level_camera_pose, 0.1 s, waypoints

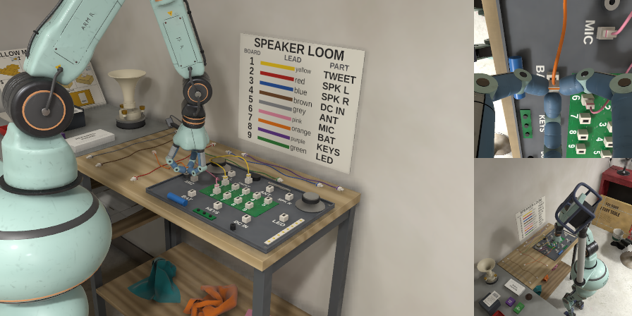R -126 529 1138, -13 98 12, 94 8 32, 7, tips 0 -12 132, 12 8 132, -7 4 129. Base. Camera 603, 1 39 92, 100 -2 0
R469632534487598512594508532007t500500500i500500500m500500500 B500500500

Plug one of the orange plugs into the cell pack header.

R468637535488599511594508532001t500507495i492494493m503499498 B500501500
